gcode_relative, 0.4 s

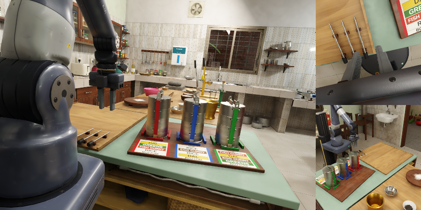R 390 -28 152, 7 -1 -100, -19 -98 0, 31. Base. Camera -252 -233 316, 98 3 -22, 5 -99 9

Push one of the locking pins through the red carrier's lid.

G91 G1 X-27.2 Y77.3 Z-45.8 A0.3 B2.4 C-1.3 S31.0
